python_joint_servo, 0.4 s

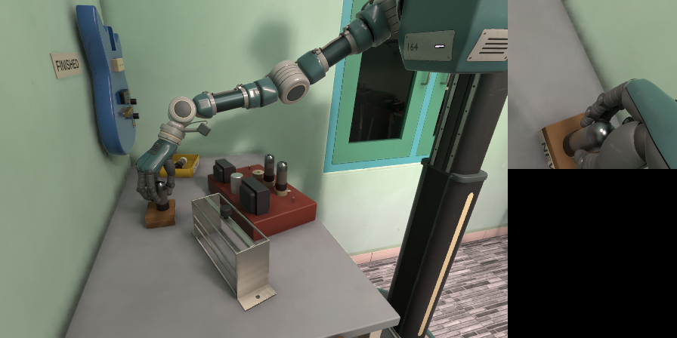R joints 53 10 -36 36 56 -51 -39, 721 -80 879, 1 -1 -100, 75 66 0, 26, tips 15 24 125, 24 64 126, 7 67 125, -10 40 66, -21 39 59. Torso joints 828. Base. Camera 621 573 1220, -20 -89 -40, -98 22 0
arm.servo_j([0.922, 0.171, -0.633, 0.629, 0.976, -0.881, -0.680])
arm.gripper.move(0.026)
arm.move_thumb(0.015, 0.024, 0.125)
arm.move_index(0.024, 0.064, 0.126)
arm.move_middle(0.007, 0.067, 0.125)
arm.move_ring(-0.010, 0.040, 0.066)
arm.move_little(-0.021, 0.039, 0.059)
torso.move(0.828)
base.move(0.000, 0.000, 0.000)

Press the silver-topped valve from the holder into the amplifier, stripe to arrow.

arm.gripper.move(0.009)
arm.move_thumb(0.016, 0.036, 0.123)
arm.move_index(0.023, 0.056, 0.124)
arm.move_middle(0.007, 0.061, 0.124)
arm.move_ring(-0.010, 0.041, 0.065)
arm.move_little(-0.022, 0.039, 0.059)
